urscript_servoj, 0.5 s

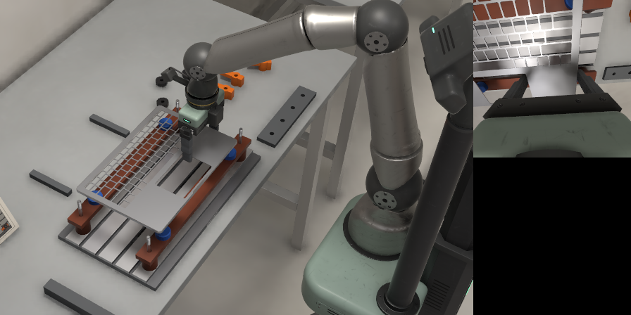R joints -3 10 13 113 -2 58 16, 448 107 118, -1 0 -100, 2 -100 0, 98. Torso joints 448. Base. Camera -190 1128 1349, 32 -60 -73, -85 -52 5
servoj([-0.0553, 0.1693, 0.2216, 1.9770, -0.0408, 1.0044, 0.2801])
rq_move(28)
set_torso([0.448])
set_base([0.000, 0.000, 0.0000])

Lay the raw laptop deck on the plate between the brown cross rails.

servoj([-0.0328, 0.2056, 0.2018, 2.0319, -0.0511, 0.9111, 0.2464])
rq_move(46)
